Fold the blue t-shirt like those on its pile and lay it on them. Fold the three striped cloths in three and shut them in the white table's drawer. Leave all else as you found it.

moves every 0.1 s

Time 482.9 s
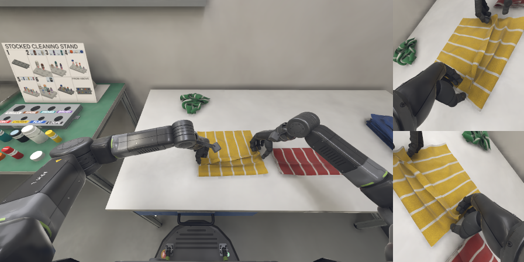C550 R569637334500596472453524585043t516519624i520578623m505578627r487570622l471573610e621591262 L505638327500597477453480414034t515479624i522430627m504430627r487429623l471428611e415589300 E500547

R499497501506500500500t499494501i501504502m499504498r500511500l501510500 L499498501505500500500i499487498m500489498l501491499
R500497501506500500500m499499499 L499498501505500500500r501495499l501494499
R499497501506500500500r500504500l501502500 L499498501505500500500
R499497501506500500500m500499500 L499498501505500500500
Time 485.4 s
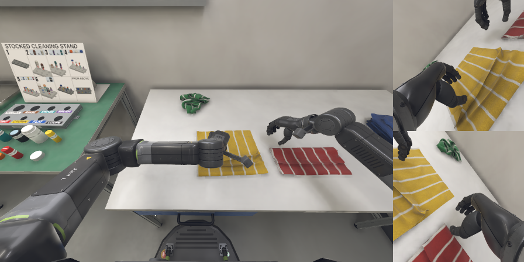C550 R588624347499600501459499591044t515517625i521576625m504576626r488577622l473579609e628581253 L527628332506598518464519409047t515484625i521422625m504422625r488422622l472420609e435593303 E500547

R527492516501503500500 L544501502504495498500
R524494515500503500500 L544503502502496499500
R523494515500503500500 L544504501501496499500e549499495
R522494515500504499500 L545505501501496500500e550496492
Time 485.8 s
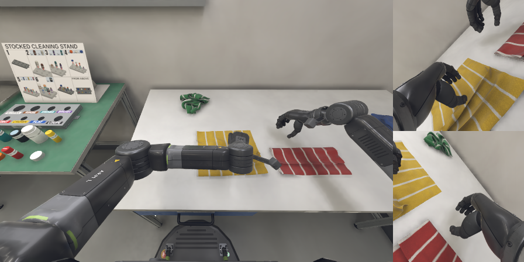C550 R599622354499600501462498593044t515517625i521576625m504576626r488577622l473579609e627582256 L546630333507597523471523407047t515484625i521422625m504422625r488422622l472420609e456594302 E500547

R521495514 L543505502501497500500e548495489
R515496510501502500500 L531508501500498500500e535498489
R508497506 L518511501500498499500e522501491
L508514502
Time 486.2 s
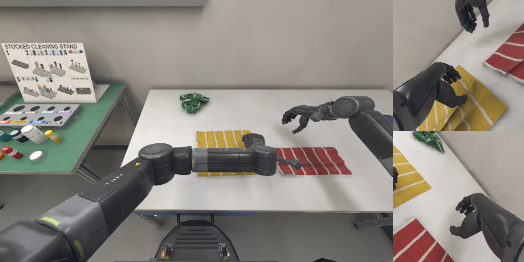C550 R606621359499600502466498594044t515517625i521576625m504576626r488577622l473579609e625582260 L560634334505597523475523406047t515484625i521422625m504422625r488422622l472420609e471593297 E500547

R499497501500500499500 L502514502
R498498500 L495509505
R497499500 L489502508
R497499500 L486499510
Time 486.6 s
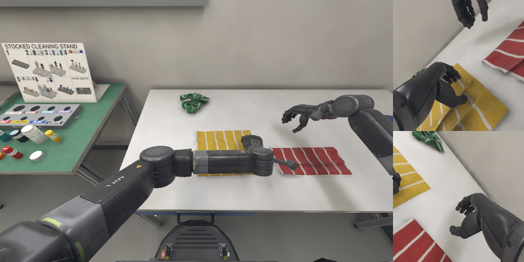C550 R605620359499600502466498594044t515517625i521576625m504576626r488577622l473579609e625582260 L559638337506597523475524406047t515484625i521422625m504422625r488422622l472420609e470595297 E500547

R497499500 L485499510
R496499500500501500500 L485499509
R494499500 L483499507
R491499500500501500500 L480499502
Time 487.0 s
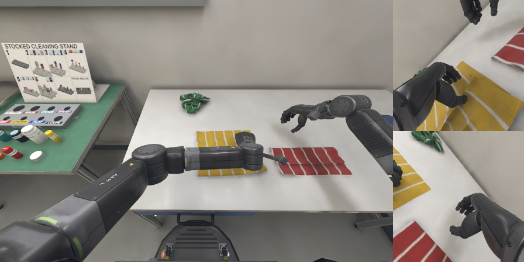C550 R604620360499600502466498594044t515517625i521576625m504576626r488577622l473579609e625583261 L554638341506597523475524406047t515484625i521422625m504422625r488422622l472420609e464595299 E500547

R489500500500501500500 L477499499e479500506
R489501500500502500500 L476499498
R489501500 L476499498
R488501500500501500500 L477499498
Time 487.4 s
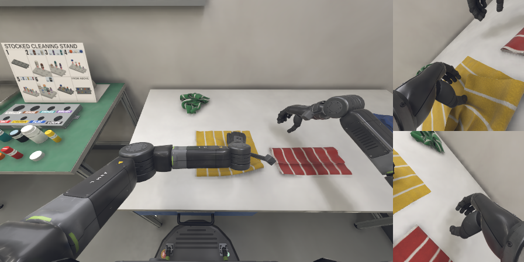C550 R600621360499600501468498595044t515517625i521576625m504576626r488577622l473579609e624584262 L544638341506597523475524406046t515484625i521422625m504422625r488422622l472420609e454596301 E500547

R488500500500502500500 L477499498
R488500500 L476499497
R488500500501501500500 L476499497
R487500501501501500500 L476499497e479498501
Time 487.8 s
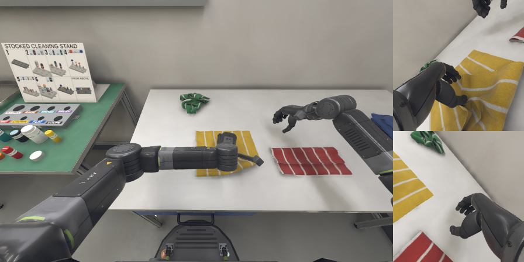C550 R595622360499600502470498595044t515517625i521576625m504576626r488577622l473579609e623585263 L534638340506597523475524406046t515484625i521422625m504422625r488422622l472420609e444598301 E500547

R488501501500502500500 L476499498
R487501501 L476499498
R487502501500502500500 L477499498
R486502501500502500500 L477499498
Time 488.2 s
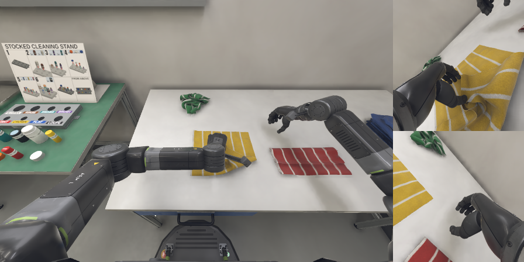C550 R590623361499600502473498596044t515517625i521576625m504576626r488577622l473579609e622587264 L524638339506597523475524406046t515484625i521422625m504422625r488422622l472420609e435597300 E500547

R486503501500502499500 L476499498
R485503502 L476499498e478496499
R485503502500502500500 L476499498
R485503502 L478499500
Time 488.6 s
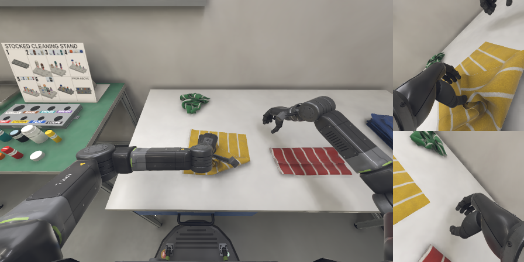C550 R585625362500600501476499597044t515517625i521576625m504576626r488577622l473579609e620589267 L514638339506597523475524406046t515484625i521422625m504422625r488422622l472420609e425596299 E500547

R486504501500502500500 L479499502
R485504501500502500500 L480499503
R485504502500503500500 L481499504
R485503502501503500500 L484498508
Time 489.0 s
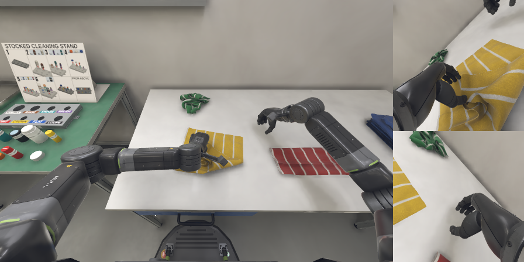C550 R579627363500600501479499598044t515517625i521576625m504576626r488577622l473579609e617592269 L506638340506597523475524406046t515484625i521422625m504422625r488422622l472420609e417595297 E500547

R486503500501502500500 L486497512
R486503499500502500500 L488496514e491490502
R486502499500502500500 L489494515
R487502499 L490486515
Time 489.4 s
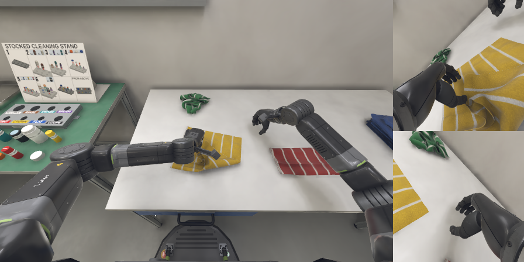C550 R573629364499600502482498598044t515517625i521576625m504576626r488577622l473579609e614594271 L501637346506597523475524406046t515484625i521422625m504422625r488422622l472420609e413592298 E500547

R488502499 L491480513
R490501499 L494480510
R494500499 L496485507
R496500499 L497491503
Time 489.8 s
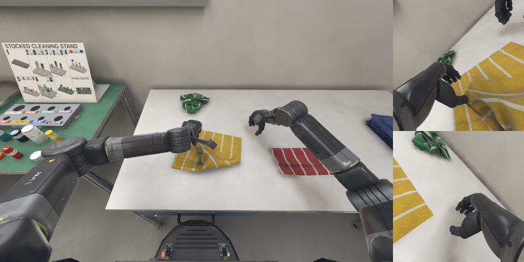C550 R569630364500600502482498598044t515517625i521576625m504576626r488577622l473579609e613596272 L499630351506597523475524406046t515484625i521422625m504422625r488422622l472420609e412588299 E500547

R498499499
hold
hold
hold
R495500497500503500500 L497501503499500501500t500499499i500502500m500501500r500501500l500502500
